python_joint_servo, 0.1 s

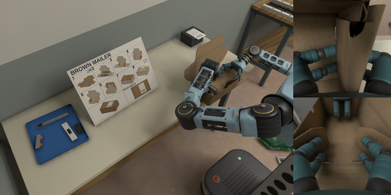R joints 10 37 -16 103 102 -75 19, 428 -98 836, 0 93 -38, 100 0 0, 72, tips 18 -44 132, 19 44 132, -19 45 132, -19 -44 132. L joints 62 32 -74 105 64 -104 -21, 427 116 797, 0 15 -99, -1 99 15, 4, tips 19 7 108, 19 -13 107, -19 -14 108, -19 6 108. Torso joints 612. Base. Camera -35 801 1720, 53 -38 -75, -60 -80 -2
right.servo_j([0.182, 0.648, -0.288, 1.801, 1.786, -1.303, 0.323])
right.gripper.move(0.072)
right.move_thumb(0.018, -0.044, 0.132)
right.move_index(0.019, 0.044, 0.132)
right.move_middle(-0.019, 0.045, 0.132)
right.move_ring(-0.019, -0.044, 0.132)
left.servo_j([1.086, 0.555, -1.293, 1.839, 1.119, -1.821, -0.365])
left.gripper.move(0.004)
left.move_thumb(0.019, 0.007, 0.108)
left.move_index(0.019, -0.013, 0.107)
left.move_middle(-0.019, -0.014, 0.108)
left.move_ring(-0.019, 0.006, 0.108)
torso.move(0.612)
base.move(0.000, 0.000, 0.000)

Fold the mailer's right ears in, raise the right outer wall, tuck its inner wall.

right.servo_j([0.194, 0.616, -0.316, 1.800, 1.770, -1.285, 0.333])
right.gripper.move(0.058)
right.move_thumb(0.018, -0.038, 0.132)
right.move_index(0.019, 0.034, 0.131)
right.move_middle(-0.019, 0.034, 0.131)
right.move_ring(-0.019, -0.033, 0.131)
left.servo_j([1.085, 0.549, -1.301, 1.832, 1.114, -1.822, -0.366])
left.gripper.move(0.000)
left.move_thumb(0.019, 0.002, 0.104)
left.move_index(0.019, -0.005, 0.102)
left.move_middle(-0.019, -0.005, 0.102)
left.move_ring(-0.019, -0.003, 0.101)
